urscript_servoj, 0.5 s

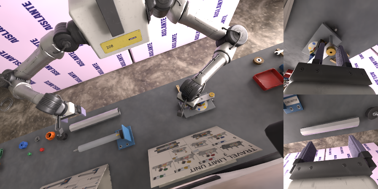R joints 5 76 -12 138 -104 96 -131, 316 -371 223, 0 0 -100, 0 -100 0, 94. L joints 52 50 -74 117 63 -89 7, 420 221 114, 0 0 -100, -84 -54 0, 35. Torso joints 446. Base. Camera 659 24 851, -46 -3 -89, 28 94 -18
servoj([0.0920, 1.3212, -0.2098, 2.4008, -1.8229, 1.6778, -2.2873]) # right
rq_move(0) # right
servoj([0.9063, 0.8740, -1.2839, 2.0506, 1.0949, -1.5453, 0.1175]) # left
rq_move(159) # left
set_torso([0.446])
set_base([0.000, 0.000, 0.0000])

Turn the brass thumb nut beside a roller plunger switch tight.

servoj([0.0937, 1.3209, -0.2100, 2.4006, -1.8223, 1.6789, -2.2874]) # right
servoj([0.7905, 0.8416, -1.1336, 2.0499, 1.0469, -1.6349, 1.2387]) # left
set_base([0.000, 0.000, 0.0002])
